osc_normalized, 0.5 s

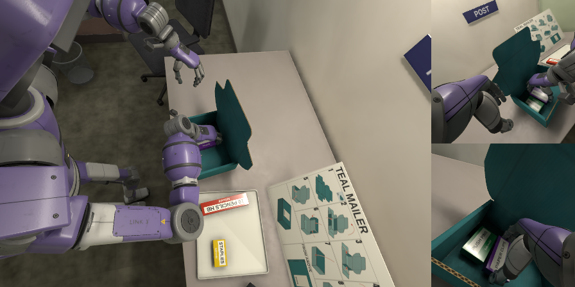R 467 24 28, 0 0 -100, 100 -1 0, 76, tips 16 1 125, 21 92 126, 4 93 125, -13 93 121. L 449 194 206, -8 -16 -98, -91 43 0, 40, tips 16 -19 124, 21 -74 125, 4 -74 125, -13 -75 122. Base. Camera 318 -316 810, 22 36 -91, 94 -34 9

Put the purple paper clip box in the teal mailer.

[-0.002, 0.000, 0.171, 0.000, 0.000, 0.000, -0.82, 0.003, -0.077, -0.004, 0.000, 0.046, -0.005, -0.002, 0.046, 0.000, 0.000, 0.043, -0.002, 0.000, 0.000, 0.000, 0.000, 0.000, 0.000, 0.17, 0.000, 0.000, 0.000, 0.000, 0.000, 0.000, 0.000, 0.000, 0.000, 0.000, 0.000, 0.000, 0.000, 0.000, 0.000]
